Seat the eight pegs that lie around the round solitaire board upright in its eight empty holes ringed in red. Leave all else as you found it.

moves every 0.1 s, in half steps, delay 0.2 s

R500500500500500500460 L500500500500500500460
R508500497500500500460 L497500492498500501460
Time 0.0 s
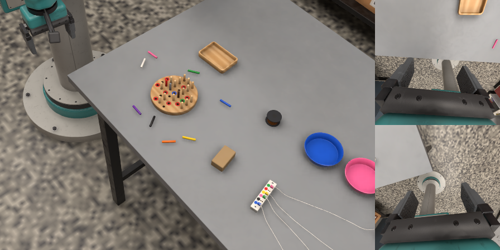C555 R422710463501600500418501443094 L523710529500600501418501443094

R521500489500500500460 L490500478496500505460
R545500478500498500460 L478500455493500512460
R572500464500498500460 L465500427489500516460
R591504454500496500460 L457500406485500521460
R604512448500496500462 L449500395483500525462
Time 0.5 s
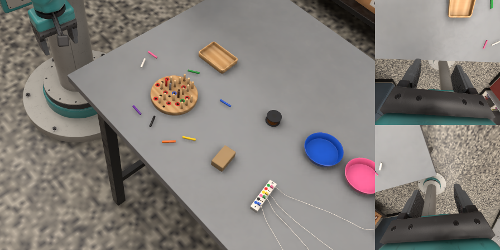C555 R430710459501600500418501443062 L520710522495600497418494443062

R610532446500496500500 L445500388481500526500
R610558446500496500500 L447500387479500527500
R612586445 L448500386479500527500
R609606447498496501500 L448502389481500526500
R595606451 L448514393481500526500
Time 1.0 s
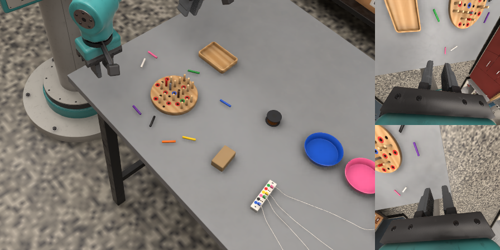C555 R461721444500600500420500440020 L505710490470593479424463447020

R573586463499498498500 L456534405482500523500
R548556474 L466540429487500518500
R523528488 L480534458493500512500
R507508496 L492520479494500506500
R502504499 L496512490
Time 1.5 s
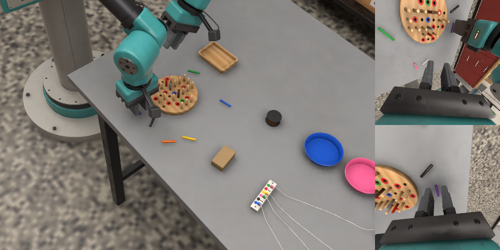C555 R478740435500600500421500438020 L494716469454583469431445453020

hold
R500502500
hold
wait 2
R500504500
R502508499
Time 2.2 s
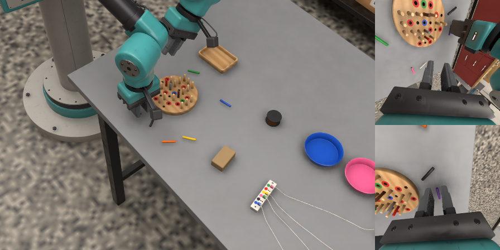C555 R479741435500600500421500438020 L493719467453582468432443454020

R501510497
R501510497
R502510499
R500510500
R500510500
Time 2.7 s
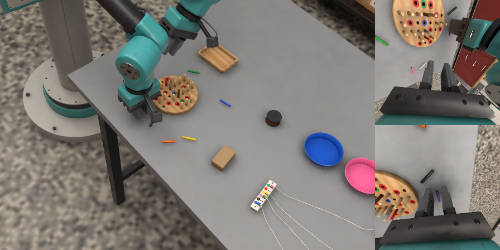C555 R479743435500600500421500438020 L493719467453582468432443454020

R500508500
R500506500
R500504500
R501504502
R500506500
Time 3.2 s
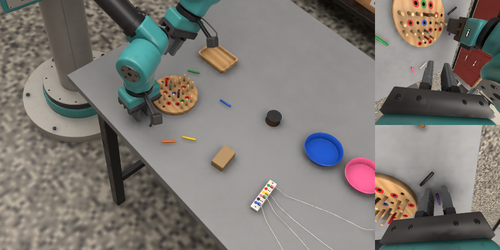C555 R479745435500600500421500438020 L493719467453582468432443454020

R500506500
R500500500
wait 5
R500500500500500500480
hold
hold
hold
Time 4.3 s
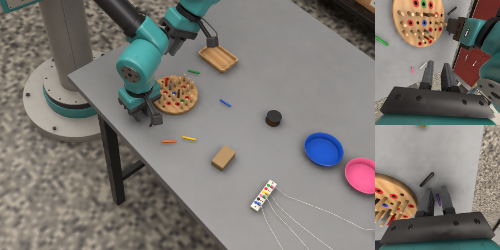C555 R479746435501600500421500438009 L493719467453582468432443454020

hold
hold
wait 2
R502486506503508498500
R503468512507518493500
R505444523514534484500
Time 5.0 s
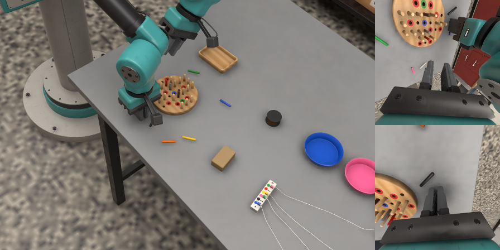C555 R479745435501600500421501439005 L493719467453582468432443454020

R509428532521552477500
R510438538530562476500
R511462543537566476500
R510482546541566479500
R510492546545564481500
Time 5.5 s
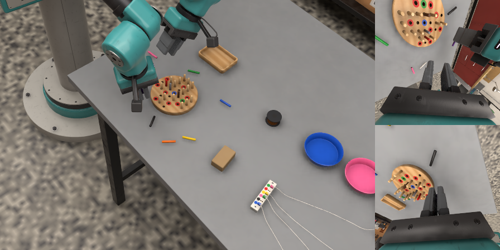C555 R481731443521597514405524479005 L493719467453582468432443454020

R511500547551564484500
R512500545555560486500
R512500545557558489500
R512500545561554492500
R511500543560546493500
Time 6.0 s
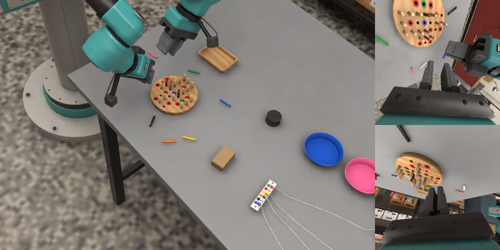C555 R484729455549580534418530548005 L493719467453582468432443454020

R508500535554538496500
R506500525538526497500
R503502512522514498500
R502500506512506500500
hold
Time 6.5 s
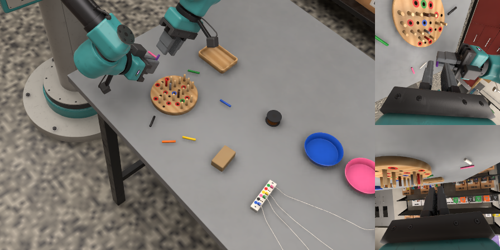C555 R487729464566560545441504581005 L493719467453582468432443454020

R501500502503502501500
hold
hold
hold
L494512494
L489524490502502499500
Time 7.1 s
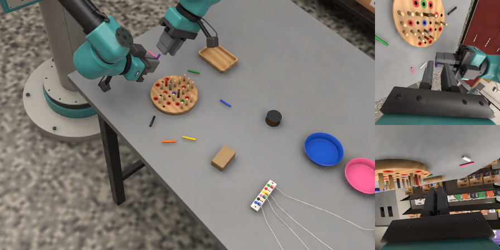C555 R487729465567558546443500582005 L493719467453582468432443454020

L489524490
L493516493
hold
hold
hold
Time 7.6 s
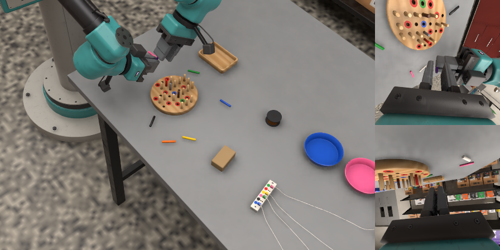C555 R487729465567558546443500582005 L491723465453582469432443454020

L500500500501500502480
hold
L500500500500500500500
L500500500
hold
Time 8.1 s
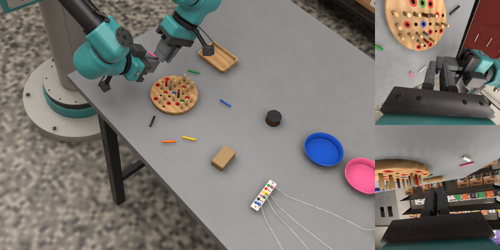C555 R487729465567558546443500582005 L491723465452582469432443454006

hold
hold
hold
R500500500500500500515
hold
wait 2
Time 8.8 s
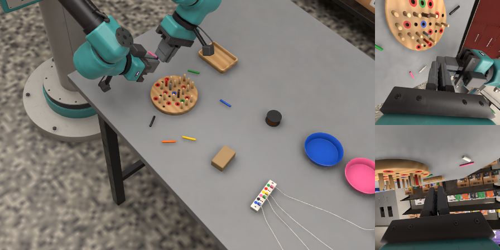C555 R487729465567558546443500582014 L491723465452582469432443454005

R495496492 L502500499
R487492475 L504500495502500496500
R487492449 L514498484507500488500
R491500423 L530496469515500479500
R495506406 L546496454523500466500
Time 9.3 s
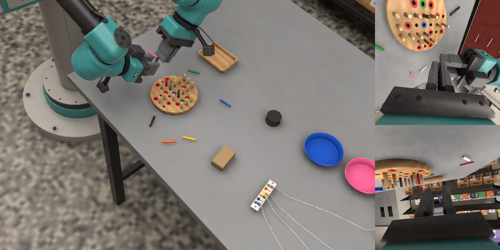C555 R486728463567558546443500582020 L492723464453583469431444453005

R496508401 L558496439530500455500
R497508417 L562498437531498452500
R498506444 L556504443527498457500
R501502471 L541520457520500468500
L523544473513500480500
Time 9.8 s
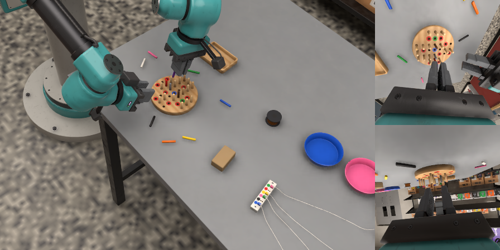C555 R484729439567558547443500582020 L505722452483598490419480445005

L512550490505500490500
R500500500 L505538497
L502522499
L500512500
L500504500
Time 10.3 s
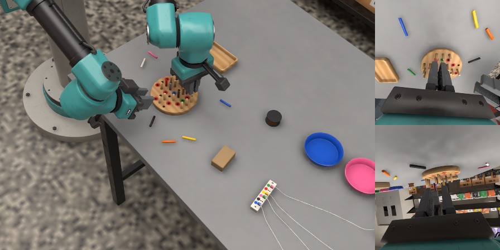C555 R484730436567558546443500582020 L511731445500600500417500444005

L500502500
L500502500
hold
hold
hold
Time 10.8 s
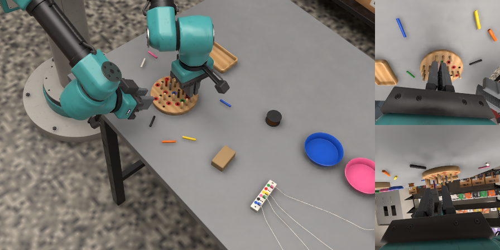C555 R484730436567558546443500582020 L511733445500600500417500444005

L500502500
L503506501
L503508501
L503508501
L500506500
L500506500
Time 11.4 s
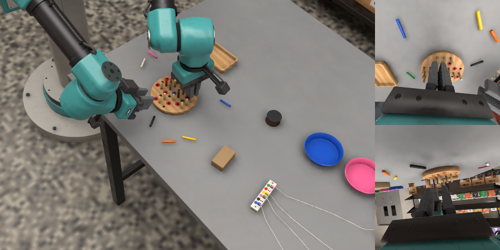C555 R484729436567558546443500582020 L512734445500600500417500444005

L500506500
L500508500
L500506500
hold
hold
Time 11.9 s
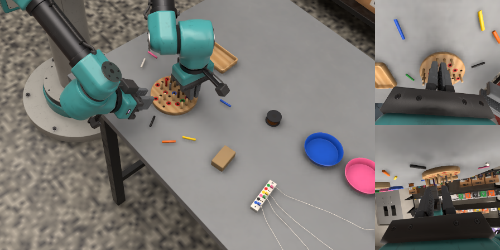C555 R484730436567558546443500582020 L512736445500600500417500444005

hold
L500500500500500500515
hold
hold
hold
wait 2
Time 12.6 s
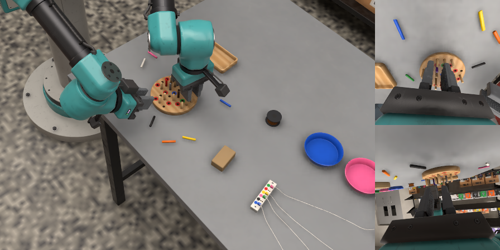C555 R484730436567558546443500582020 L512736445500600500417500444020

hold
R501500497492496503500 L492486510496500505500
R503500493484494508500 L482466521491500513500
R502498489472488516500 L467440538481500526500
R504502483460480523500 L452426555474500538500
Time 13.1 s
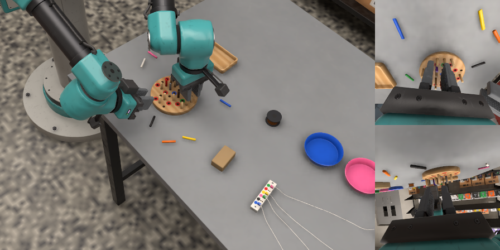C555 R484730435566560545442502581020 L510734447497600498417496444020

R505500482452474528500 L445434566470498545500
R506502480449468532500 L443454570469500548500
R505502478450466537500 L452476559474500541500
R505510478454466539500 L465492541481500529500
R506528480456464540500 L482500523487500518500
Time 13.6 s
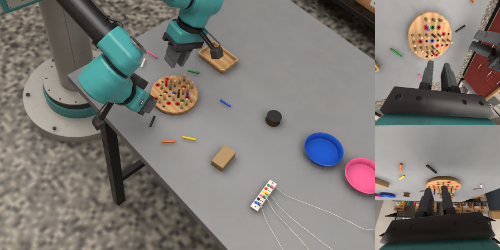C555 R485730430539588528423515562020 L497719462462589474427454450020

R504548481463466538500 L494500509495500508500
R503554486473474532500
R501548490483482522500
R501530494491490513500
R501514497496496505500
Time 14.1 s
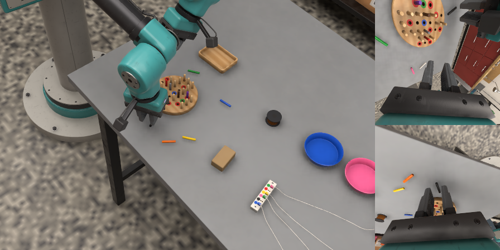C555 R486738426506600504407504536020 L493719467453582467432443454020

hold
R500502500498500501500
hold
hold
R502510499500496500500
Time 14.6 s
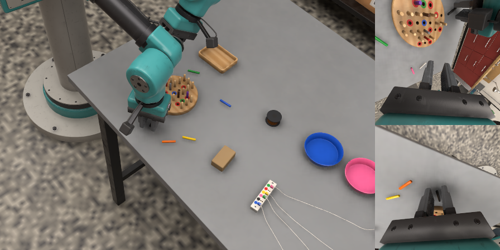C555 R486742425500600500405500531020 L493719467453582468432443454020

R503518501500494500500
R503518501500494500500
R502510499
R500506500
hold
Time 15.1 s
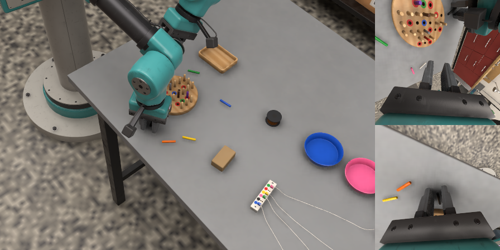C555 R487745425500600500404500527020 L493719467453582468432443454020

hold
R500502500500500500480
hold
hold
hold
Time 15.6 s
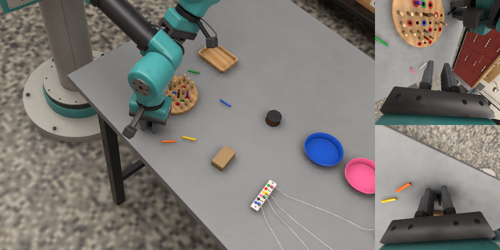C555 R487745425500600500404500527017 L493719467453582468432443454020

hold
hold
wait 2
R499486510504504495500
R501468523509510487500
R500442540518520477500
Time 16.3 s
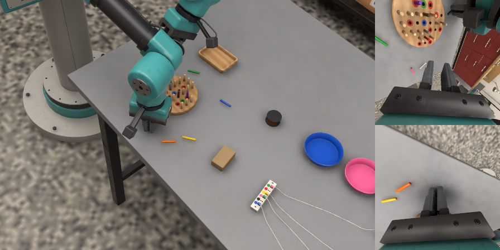C555 R487745425500600500404500527005 L493719467453582468432443454020

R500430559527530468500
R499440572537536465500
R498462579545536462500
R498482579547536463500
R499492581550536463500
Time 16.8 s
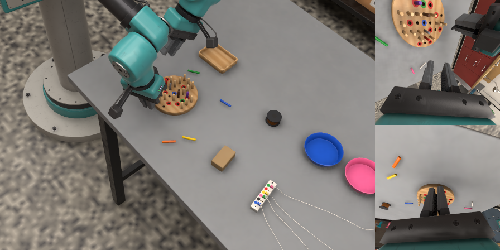C555 R486732438524596516414513549006 L493719467453582468432443454020

R498498579552532467500
R497498573553528471500
R498498556543520478500
R499498539530512483500
R500498522518506491500
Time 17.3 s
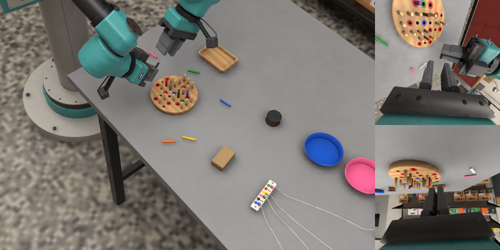C555 R486730461562566542440505580005 L493719467453582468432443454020

R500500507
hold
hold
R500500500
hold
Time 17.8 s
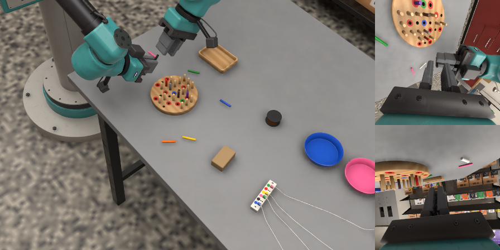C555 R486730465567558547443500582005 L493719467453582468432443454020

hold
L492512495
L486522490502502499500
L486522490
L490516492
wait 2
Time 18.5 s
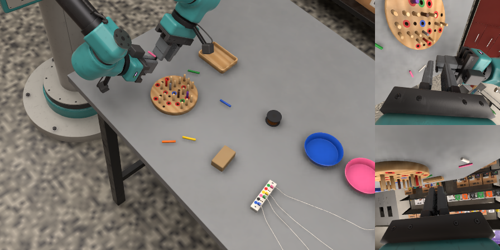C555 R486730465567558547443500582005 L491723465453583469432444454020

hold
L498500501502500499480
hold
hold
hold
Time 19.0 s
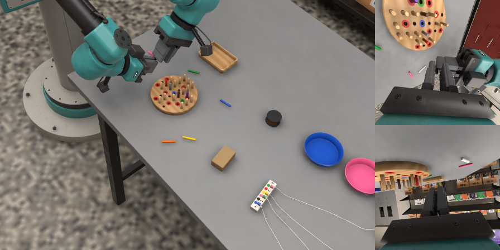C555 R486730465567558547443500582005 L490723465454583469431444453006

hold
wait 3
R500500500500500500515
hold
hold
hold
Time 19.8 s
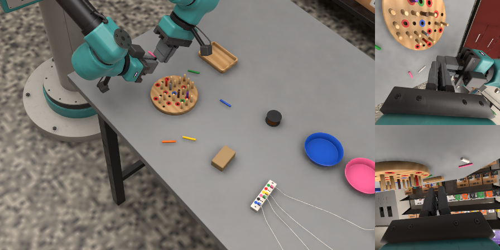C555 R486730465567558547443500582012 L490723465454583469431444453005

R495496492 L501500497
R487490475 L503500493501500497500
R479490449 L511498481507500488500
R479498423 L525496461515500476500
R481504403 L535496440523500466500
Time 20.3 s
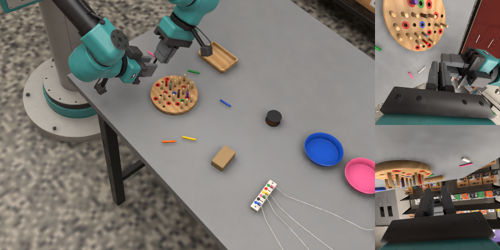C555 R484728461567558547443500582020 L491723464455584470430446453005

R481504391 L545498422530500457500
R481506400 L547500418530498455500
R487506420 L541506426527498457500
R492502446 L531520445521500465500
R497502476 L517544468511500481500
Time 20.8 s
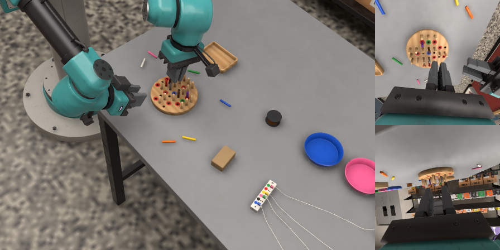C555 R479729435567558547443500582020 L502722446487599492419485444005

R500502493 L509550487505500492500
L502538496502500496500
L502520499
L500510500
L500504500
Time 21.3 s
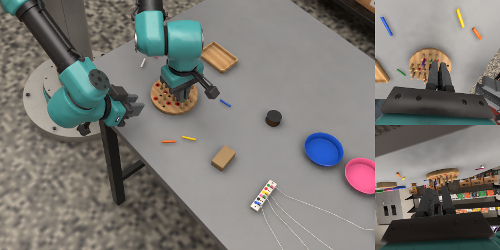C555 R478729430567558547443500582020 L505732439500600501418500443005

hold
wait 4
L502502499
L502506499
L502510499
L500508500
